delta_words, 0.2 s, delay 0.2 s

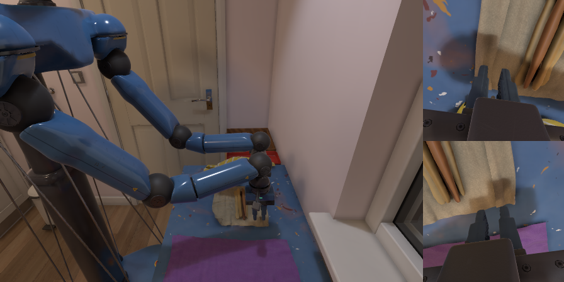R 142 630 569, 5 100 0, 99 -5 -10, 19. L 164 636 726, 0 100 1, -100 0 5, 17. Base. Camera 1504, -2 48 87, 100 5 0

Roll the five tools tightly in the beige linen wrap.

R left 57 up 5 away 1 ccw 2 tipleft 1 open 3 L left 21 down 2 near 38 tipleft 5 close 12 B500500500
